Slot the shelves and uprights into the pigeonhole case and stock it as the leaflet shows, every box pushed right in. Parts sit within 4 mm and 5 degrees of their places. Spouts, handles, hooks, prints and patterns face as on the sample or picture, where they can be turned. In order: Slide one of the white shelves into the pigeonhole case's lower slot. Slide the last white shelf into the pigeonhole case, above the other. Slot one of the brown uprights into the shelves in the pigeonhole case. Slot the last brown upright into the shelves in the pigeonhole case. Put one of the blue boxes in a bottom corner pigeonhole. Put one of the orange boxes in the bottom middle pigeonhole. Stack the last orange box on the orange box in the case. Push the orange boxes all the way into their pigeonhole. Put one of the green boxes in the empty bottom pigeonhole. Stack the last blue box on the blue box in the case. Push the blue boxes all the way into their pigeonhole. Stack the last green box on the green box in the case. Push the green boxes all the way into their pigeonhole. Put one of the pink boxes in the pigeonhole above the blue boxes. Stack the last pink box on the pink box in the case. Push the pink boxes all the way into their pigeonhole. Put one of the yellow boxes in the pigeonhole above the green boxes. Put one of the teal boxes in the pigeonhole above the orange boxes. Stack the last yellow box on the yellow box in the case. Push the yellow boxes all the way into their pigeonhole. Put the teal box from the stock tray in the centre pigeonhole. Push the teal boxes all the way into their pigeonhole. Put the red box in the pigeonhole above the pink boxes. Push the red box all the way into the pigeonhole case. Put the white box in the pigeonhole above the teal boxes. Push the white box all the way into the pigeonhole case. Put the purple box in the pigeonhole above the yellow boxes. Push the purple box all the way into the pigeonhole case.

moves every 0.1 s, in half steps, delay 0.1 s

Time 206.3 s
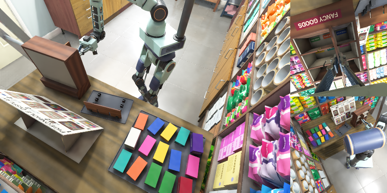C555 R404659427463500407593500463004e448573485

hold
hold
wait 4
R495498488
R490498478
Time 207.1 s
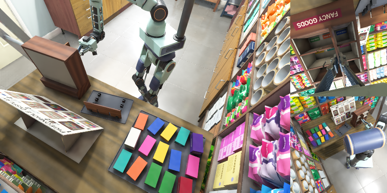C555 R404659426463500407593500463004e449573484

R487498467
R484498459
R486498464e501504478
R490498473
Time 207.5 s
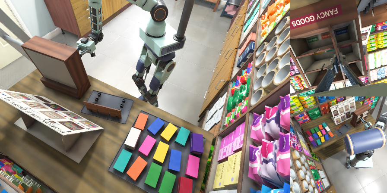C555 R401659420463500407593500463004e449573482

R494498483
R494498490
R497498494
hold
